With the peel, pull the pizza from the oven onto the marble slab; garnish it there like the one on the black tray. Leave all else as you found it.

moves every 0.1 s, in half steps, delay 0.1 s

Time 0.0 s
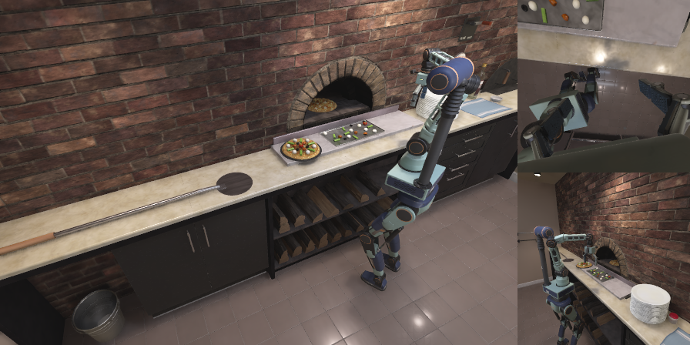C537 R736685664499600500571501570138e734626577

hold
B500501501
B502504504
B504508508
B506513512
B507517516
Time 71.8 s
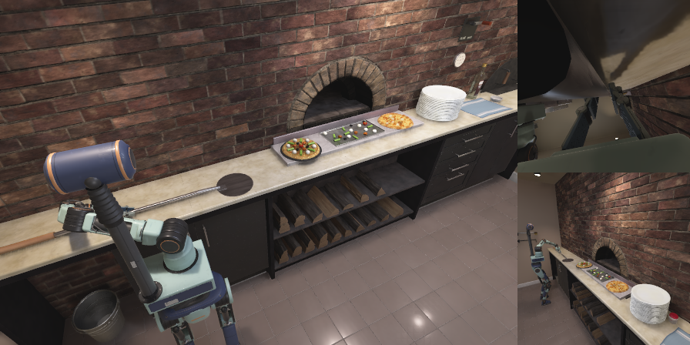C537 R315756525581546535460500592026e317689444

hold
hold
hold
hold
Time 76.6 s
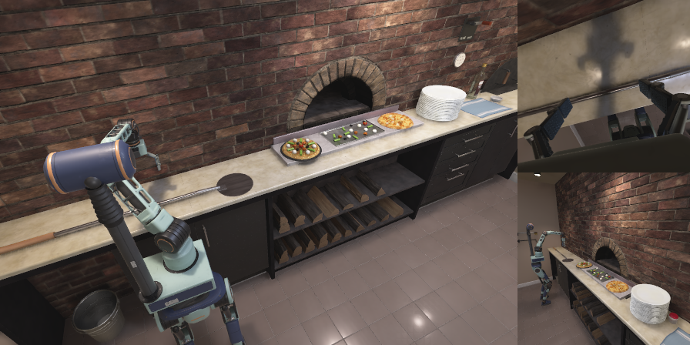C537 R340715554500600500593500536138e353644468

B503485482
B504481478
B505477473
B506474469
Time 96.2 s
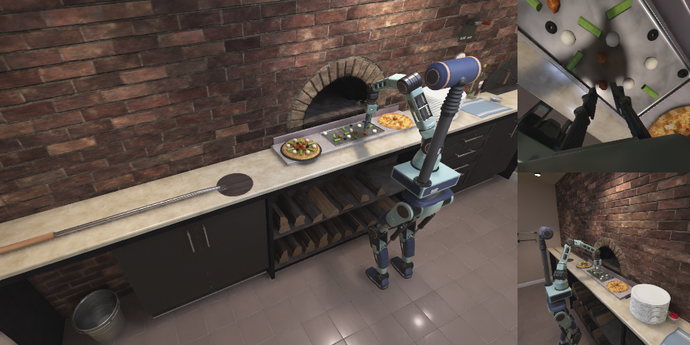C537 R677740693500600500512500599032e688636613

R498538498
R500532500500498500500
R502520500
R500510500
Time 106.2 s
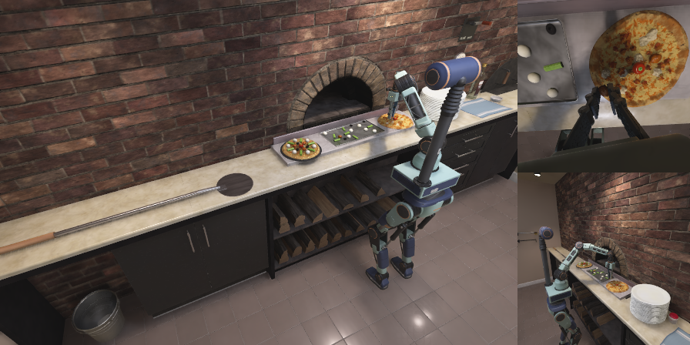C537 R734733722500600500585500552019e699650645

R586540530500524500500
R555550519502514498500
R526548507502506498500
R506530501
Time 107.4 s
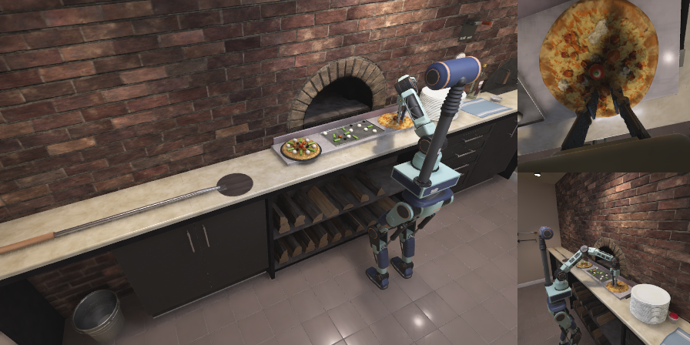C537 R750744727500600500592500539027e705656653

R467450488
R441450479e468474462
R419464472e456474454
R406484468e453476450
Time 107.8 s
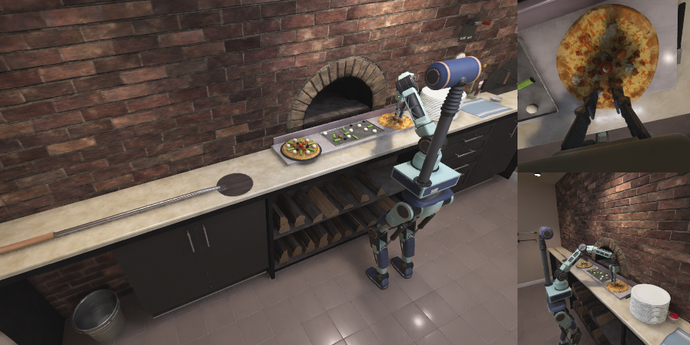C537 R741734724500600501592500539030e699650645

R401496465498498500500e453480448
R403500465e455484450
R403500465e459486449
R403500465500500500500e463488450
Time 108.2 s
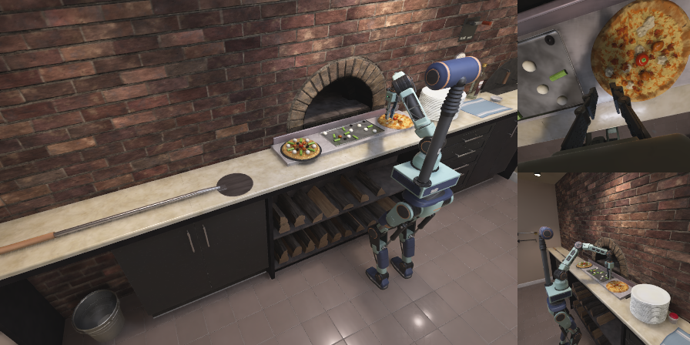C537 R719733717500600500592500540030e689646634

R401500465e466490452
R401500465e468494455
R401500467e469496457
R401500465498498500500e471498459
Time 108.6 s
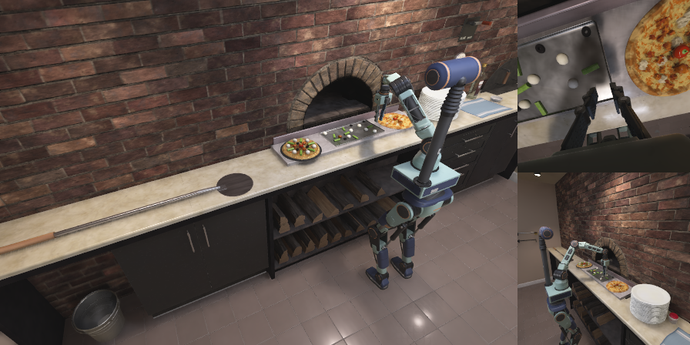C537 R698733709500600501592500540030e682645623

R401500465e472500461
R403500467e472504465
R403500467e472506465
R401502465e473508467
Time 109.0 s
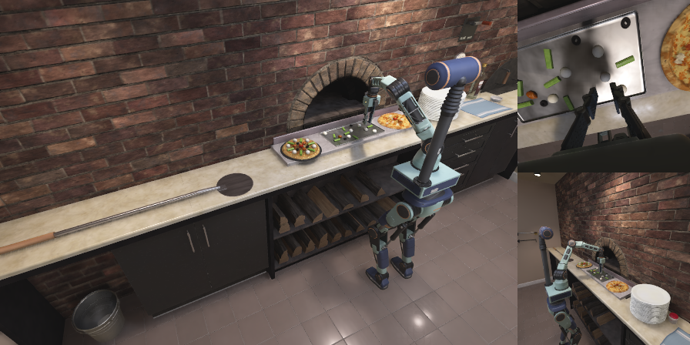C537 R676733702500600500591500540030e675645615

R401500465500498502500e476510470
R401500465e474512473
R403500465
R401504467
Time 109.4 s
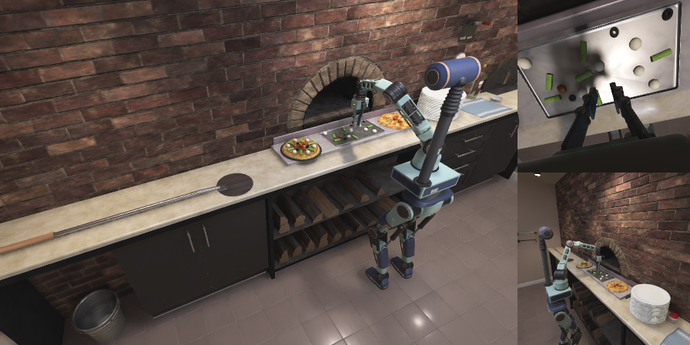C537 R654733694500600500591500541030e669648609

R406510468
R414518468
R438528478e474526491
R467534488
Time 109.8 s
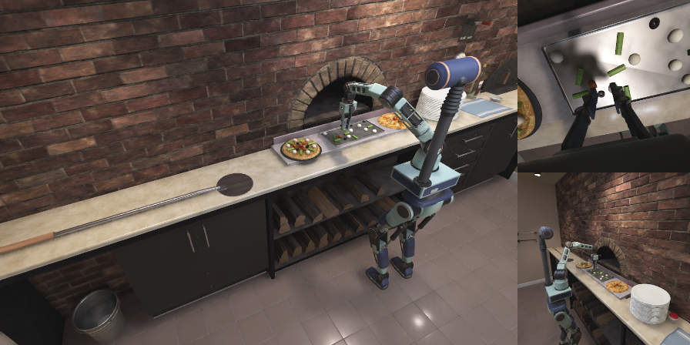C537 R634736688500600500591500541030e664653606

R487522497
hold
hold
hold
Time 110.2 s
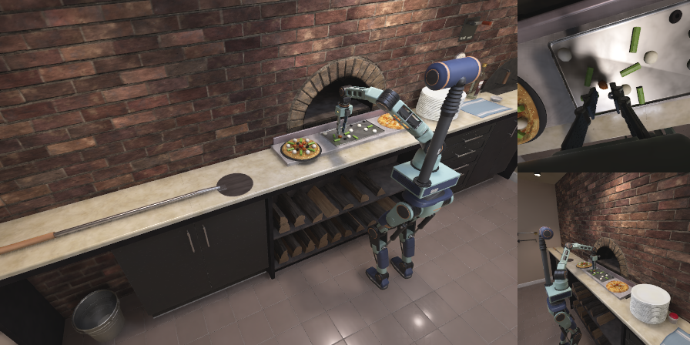C537 R631740687500600500591500541030e662654606

hold
R500508500500506500500
R500516498500512500500
R499524496500518500500
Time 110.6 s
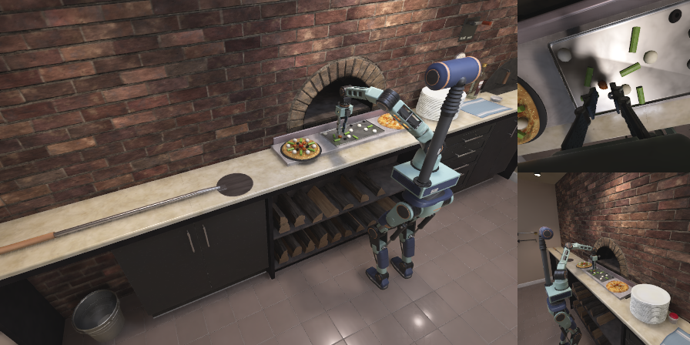C537 R632741687500600500592500538030e662655606

R499526496500520500500
R500528498500514500500
R500528500500508500500
R500518500
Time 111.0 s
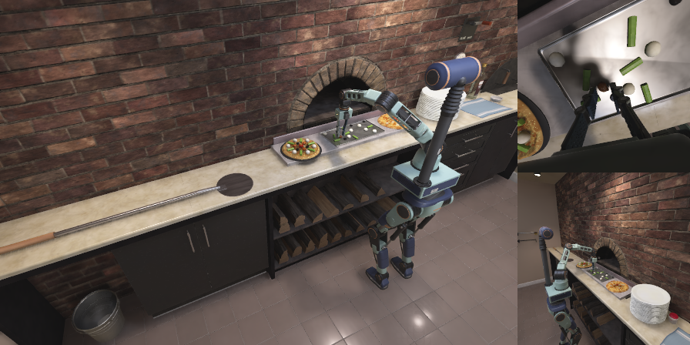C537 R631746686500600500596500527030e660657605

R500506500
hold
R500500500500500500487
hold
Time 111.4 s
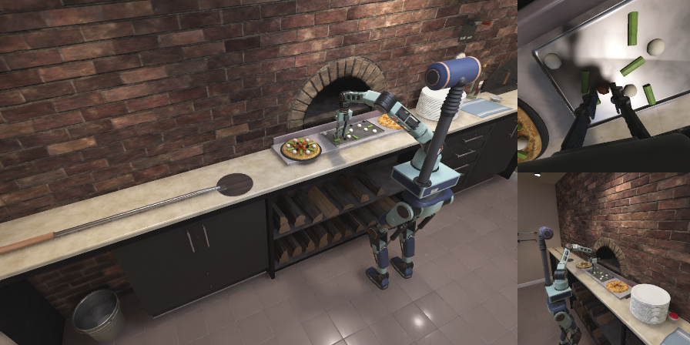C537 R631748686500600500596500527030e660657605

hold
hold
hold
hold
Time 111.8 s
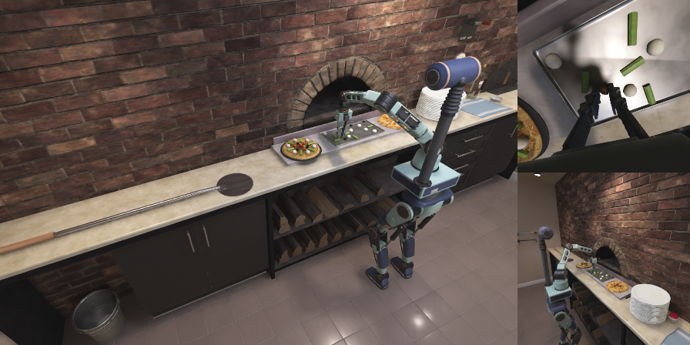C537 R631748686499600500596501527019e660657605

hold
hold
R502482502
R507460505500498498500
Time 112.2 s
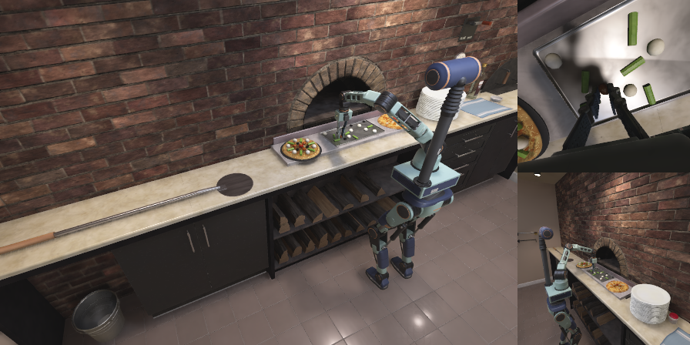C537 R631747686500600500596500527019e660657605

R526438515500490500500e519478502
R550432525500484500500
R575452538500478500500
R591476547500476500500
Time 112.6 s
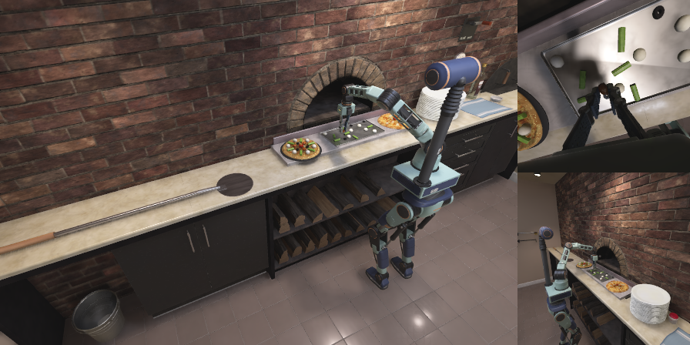C537 R639735690500600500594500535019e666651608

R598494550500474500500e532482536
R600498551500472498500e530488539
R600500551500472498500e531490543
R600498551500472500500e533492544
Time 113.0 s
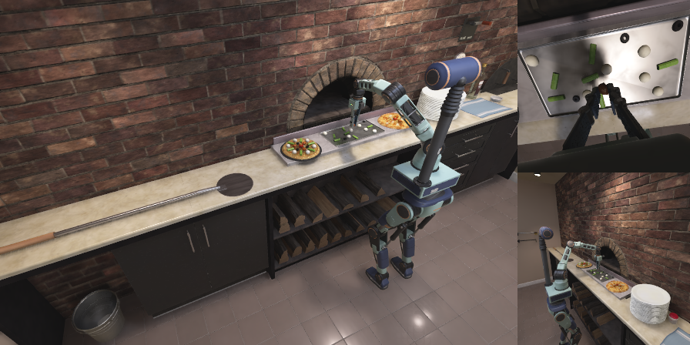C537 R661733701500600500585500553019e674647616

R598500550500472500500
R598502550500470500500
R598500551500470500500
R600500551500472500500e535506550
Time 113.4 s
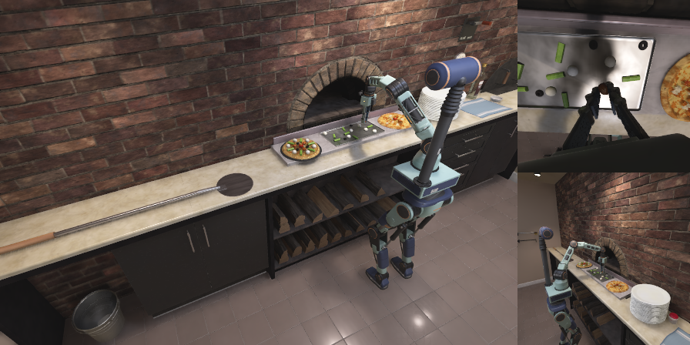C537 R683733712499600500571501570019e683646627

R600500549500472498500
R598500550502470498500
R598500550502472500500
R600500551500474500500e546518556
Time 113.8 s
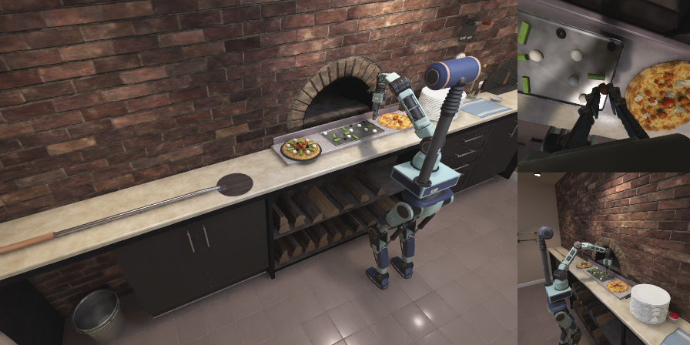C537 R705733722500600500554500584019e692649639

R598502551500474500500e546524556
R598506551500474500500e552528555
R593522546502476500500e552532553
R582538541502480500500e544534546
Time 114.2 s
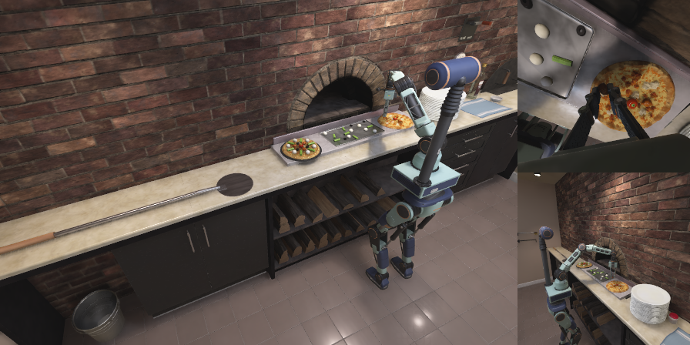C537 R727734733500600499536501593019e703655652

R552548524502488500500e525528534
R525550511
R505532503502500500500
R500512500500500500508
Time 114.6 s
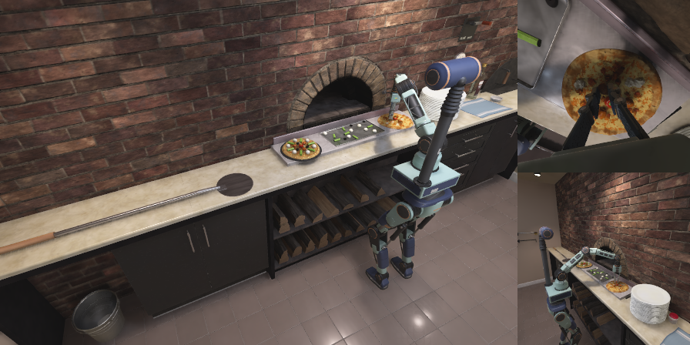C537 R737744738500600500529500596019e707660657

hold
hold
hold
hold
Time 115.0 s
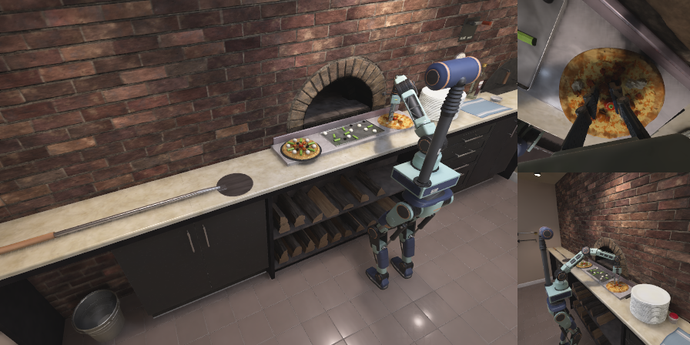C537 R736745738500600500529500596027e707660657

hold
R496482501
R490464500500502500507
R469452496502510500500
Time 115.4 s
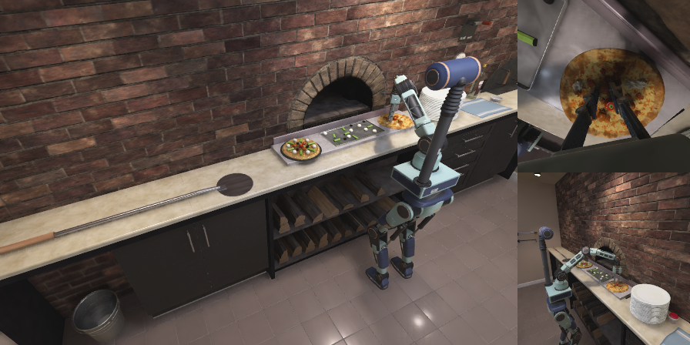C537 R736742738500600500529500596027e707659656

R443450491502520502500
R420464488503526504500
R405482487503530504500e450486467
R399496486503532504500e446490466
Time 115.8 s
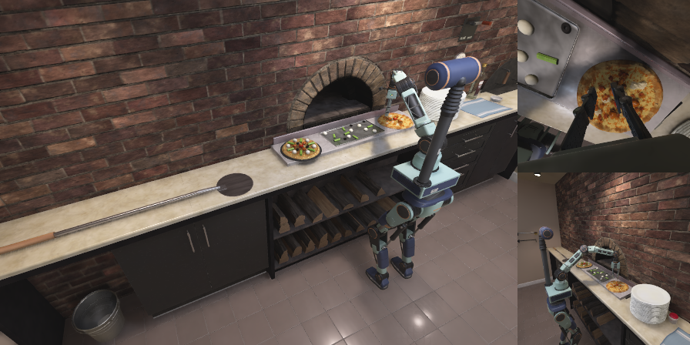C537 R722733736498600502544499590034e699654649

R399500486503534504500e450492465
R401500485505534505500e452496467
R401500485505534505500
R399500484503534505500
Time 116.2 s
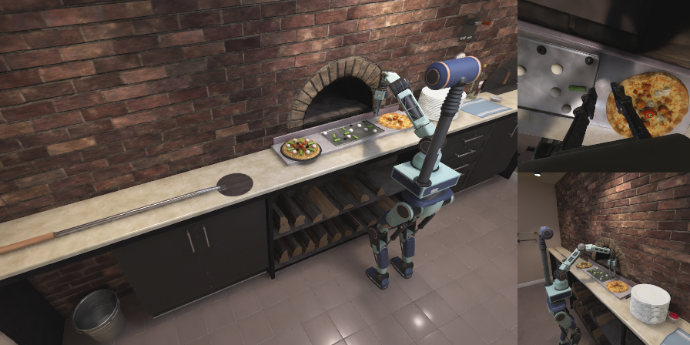C537 R700733733496600506565498576034e688653642

R403500485503534504500
R401500485503534504500
R401502485503532505500e455512470
R405510487505530505500
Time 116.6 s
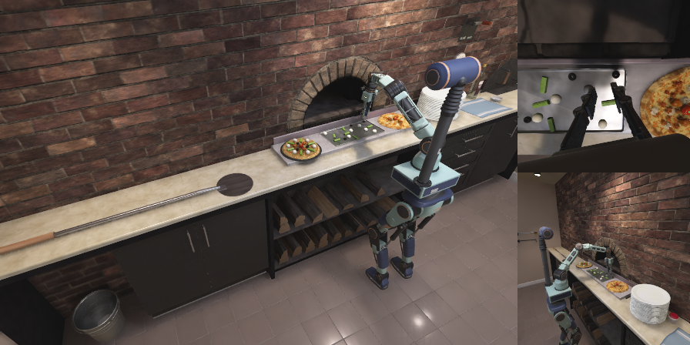C537 R678733730495599509582499557034e679655635

R412518487503526504500
R439526490503520504500
R466532495502514502500
R487522498
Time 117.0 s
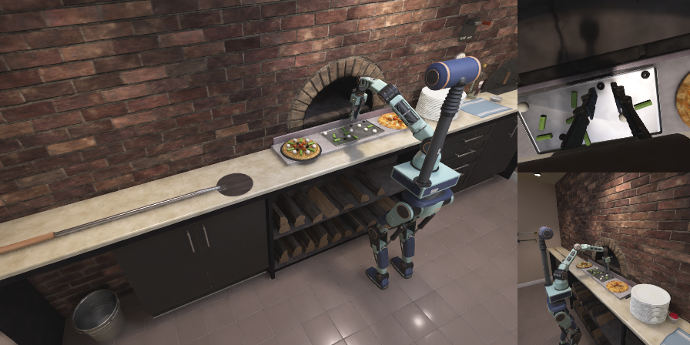C537 R662738728495599513591499541034e672658631

hold
R502500500500500502500
hold
hold
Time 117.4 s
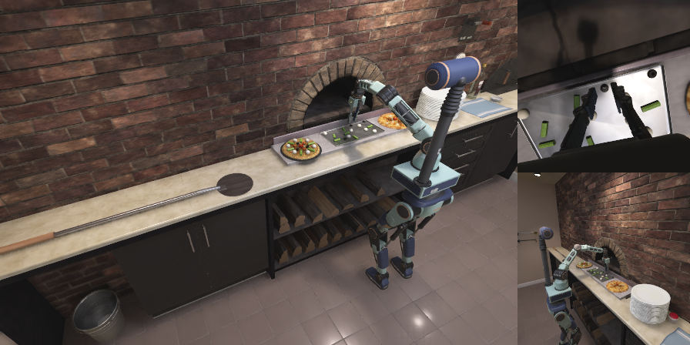C537 R661739728495599513592500539034e672658631

R500520502
R501536504
R500542502
R500534500
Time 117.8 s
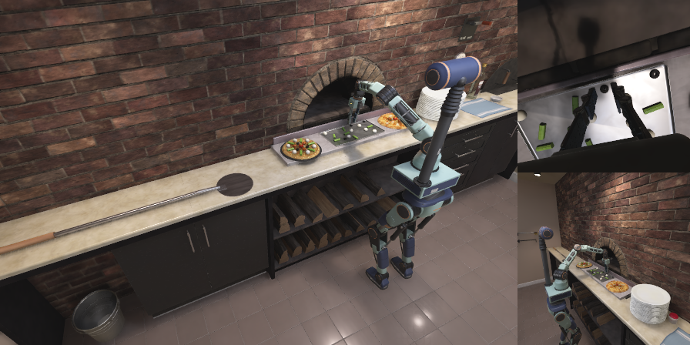C537 R661744728494599513592500539034e671660632

R500520500
hold
hold
R500498500500500500482
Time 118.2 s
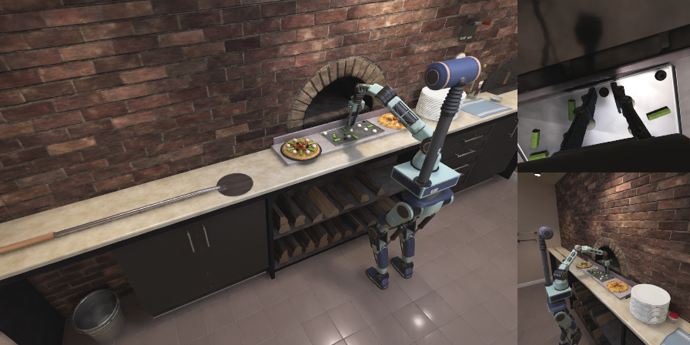C537 R661748728494599513592500539034e671661633

hold
hold
hold
hold
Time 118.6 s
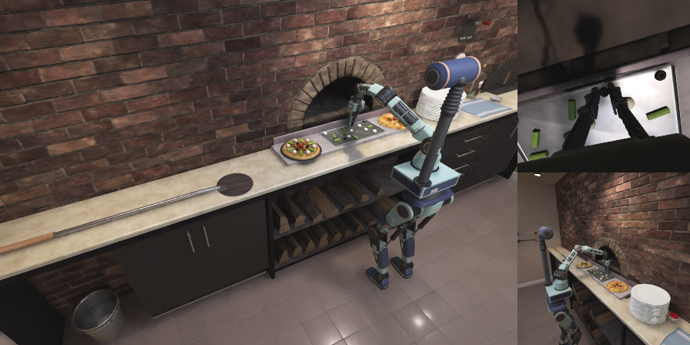C537 R661748728494599513592500539020e671661633

hold
hold
hold
R502484500e498500498
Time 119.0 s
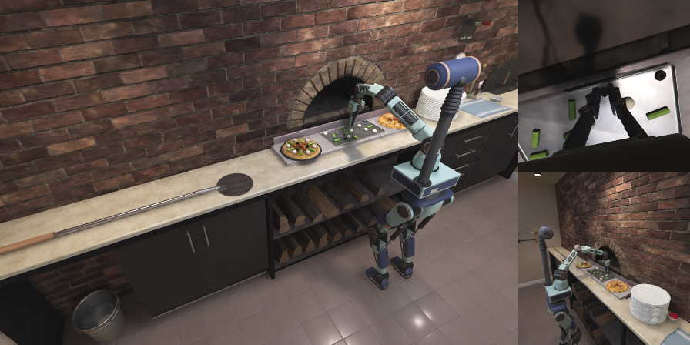C537 R661748728494599513592500539018e671661633

R506464501
R522444506498500500500
R543434512496500499500
R569448519496500499500
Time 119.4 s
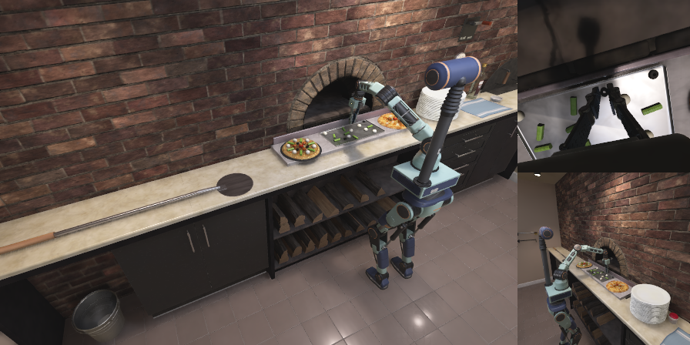C537 R665739729495599512592500539018e674658633

R584472524496500499500
R595490526496500499500e533500534
R599498527495500497500e532508538
R599500525495500497500e537508541
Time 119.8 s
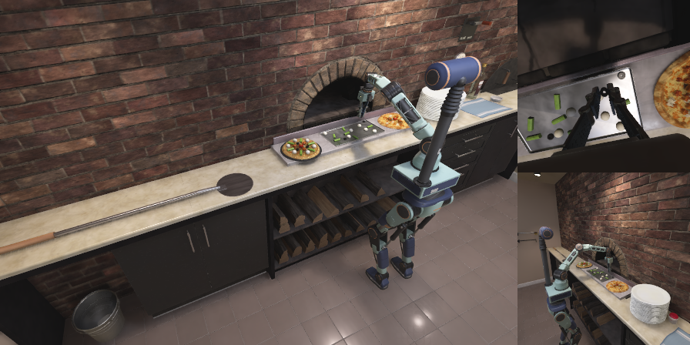C537 R684733734496599509592500539018e682657641

R601500526495500497500e541510543
R599500527495500497500e544514544
R597502527495500497500e546516544
R599502525495500497500e550518545
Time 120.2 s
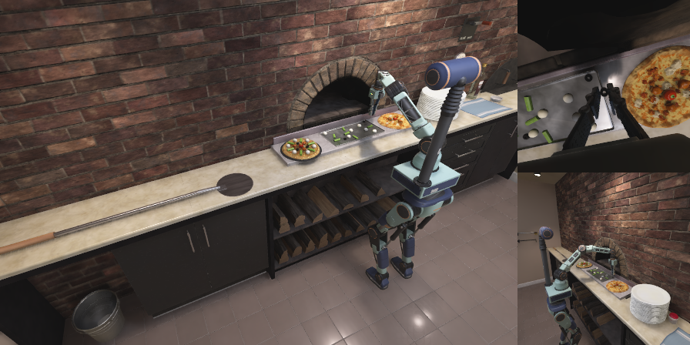C537 R706733739498600505592500539018e692660650

R599500525496500499500e554522544
R599502527498500498500
R595508528498500498500
R588526523498500498500
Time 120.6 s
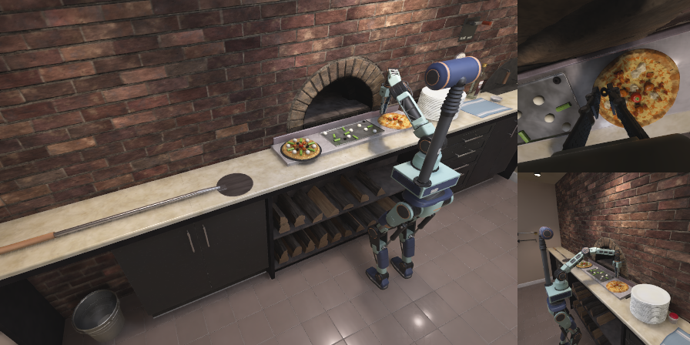C537 R727733745499600502592500539018e705665660

R575544519498500498500
R545550511
R520546506
R504526501
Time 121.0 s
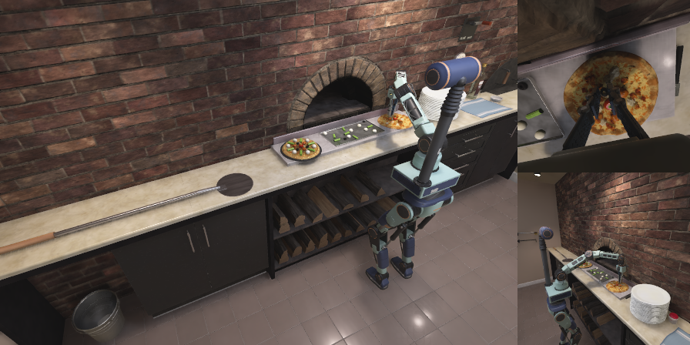C537 R741742748499600500592501540018e712671665

R500510500500500498509
hold
hold
hold
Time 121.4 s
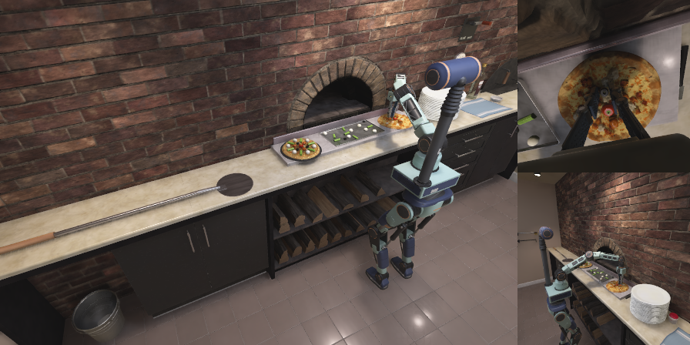C537 R741745748500600500592500540027e711672665

hold
hold
R498484500
R491466498500500502504
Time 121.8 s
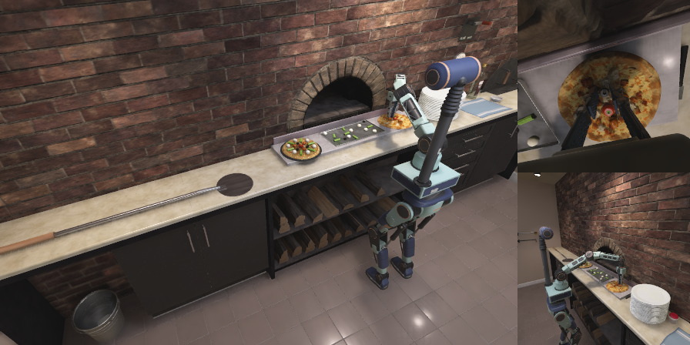C537 R741745748500600500592500540027e711671665

R471450496502500502500e484480483
R445448491504500501500e467474476
R420462488504500501500e450472467
R409482484507500503500
